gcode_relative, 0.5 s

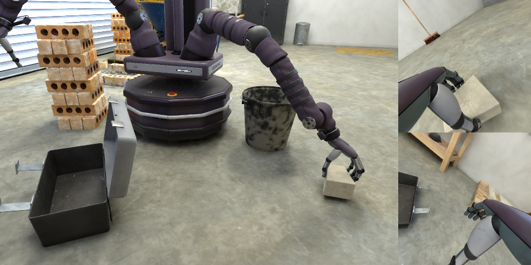R 628 -449 428, 0 0 -100, 100 0 0, 114, tips 15 -24 137, 21 109 141, 4 109 141, -13 110 136, -28 111 118. L 401 815 70, 16 -2 -99, -12 -99 0, 74, tips 18 3 140, 20 -89 141, 4 -85 140, -14 -79 137, -33 -71 122. Camera 1350 582 649, -85 -29 -43, -32 95 0

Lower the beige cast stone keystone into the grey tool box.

T1 G91 G1 X0.0 Y-0.1 Z0.0
T2 G91 G1 X3.9 Y-14.9 Z29.7 A0.1 B-0.4 C-2.6 S59.8
